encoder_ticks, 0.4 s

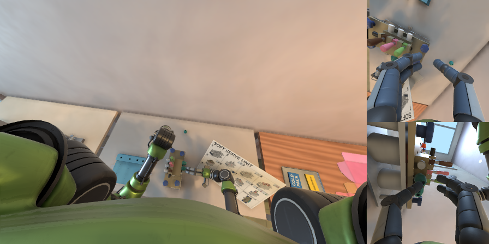R joints 0 -30 95 58 -66 -123, 237 2 140, 1 100 2, -26 -2 97, 27, tips 0 -19 143, 12 25 147, -12 25 146. L joints -25 -20 139 -27 -88 -142, 352 146 270, 1 0 -100, 94 34 1, 22, tips 0 20 146, 12 -19 146, -12 -19 147. Torso joints 791. Base. Camera 97 8 975, 50 9 -86, 16 -99 0
2047,1703,3131,2713,1303,650,27,0,-19,143,12,25,147,-12,25,146,1759,1820,3627,1739,1047,437,22,0,20,146,12,-19,146,-12,-19,147,791,0,0,2048

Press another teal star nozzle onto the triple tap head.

1994,1703,3131,2729,1341,675,36,0,-29,147,12,25,147,-12,26,146,1764,1818,3628,1742,1050,434,22,0,20,146,12,-19,146,-12,-19,147,791,0,0,2048
